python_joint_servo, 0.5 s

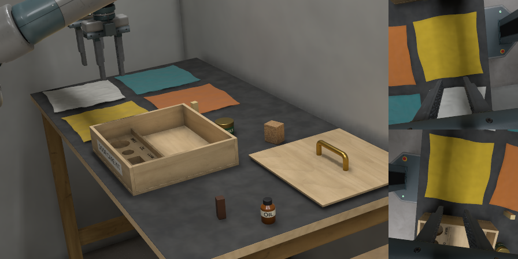R joints 112 17 -104 118 -75 74 7, 462 -7 190, 0 -1 -100, 100 0 0, 47. L joints 114 42 -109 129 103 -77 -8, 462 184 189, -1 0 -100, -100 0 1, 47. Torso joints 723. Base. Camera -74 -1775 741, 38 85 -38, 90 -44 -9
right.servo_j([1.951, 0.296, -1.823, 2.064, -1.306, 1.292, 0.117])
right.gripper.move(0.047)
left.servo_j([1.993, 0.739, -1.905, 2.252, 1.790, -1.348, -0.135])
left.gripper.move(0.047)
torso.move(0.723)
base.move(0.000, 0.000, 0.000)

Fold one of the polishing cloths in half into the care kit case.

right.servo_j([1.822, 0.252, -1.943, 2.055, -1.494, 1.192, 0.177])
left.servo_j([1.834, 0.732, -2.000, 2.261, 1.564, -1.253, -0.083])
